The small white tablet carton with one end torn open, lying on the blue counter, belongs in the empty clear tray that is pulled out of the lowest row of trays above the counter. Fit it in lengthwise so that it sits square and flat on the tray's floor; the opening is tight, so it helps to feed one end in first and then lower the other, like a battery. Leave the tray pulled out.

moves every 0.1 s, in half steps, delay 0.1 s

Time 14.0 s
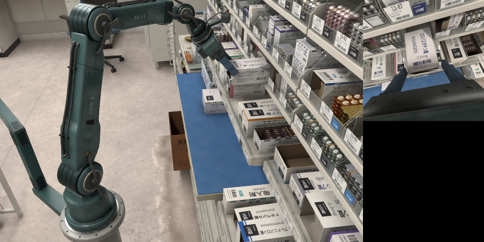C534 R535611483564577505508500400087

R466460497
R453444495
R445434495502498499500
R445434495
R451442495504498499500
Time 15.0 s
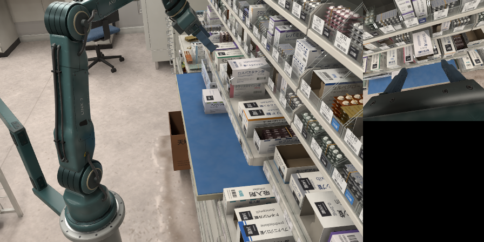C534 R518591482563577509510503401087

hold
hold
hold
hold
hold
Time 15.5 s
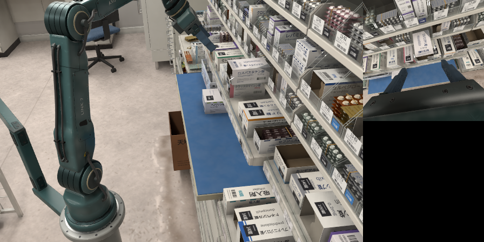C534 R518591482563577509510503401087

hold
hold
hold
hold
hold
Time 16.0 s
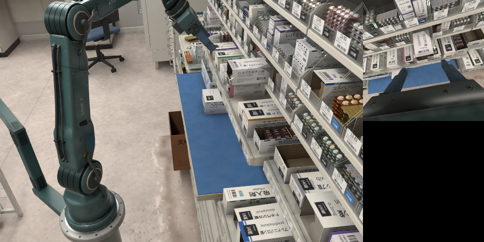C534 R518591482563577509510503401087

done
